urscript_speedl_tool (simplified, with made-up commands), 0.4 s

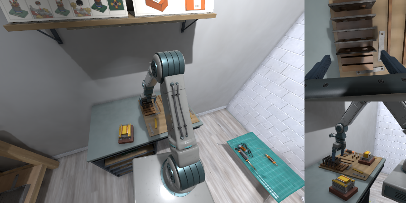R -38 651 589, -5 99 14, 95 0 31, 108. Base. Camera 749, 0 73 68, 100 0 0

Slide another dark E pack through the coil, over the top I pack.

speedl(in_tool([-0.009, 0.004, 0.052, 0.00, 0.00, 0.00]), a=5)
rq_move(5)
set_base([0.000, 0.000, 0.000])
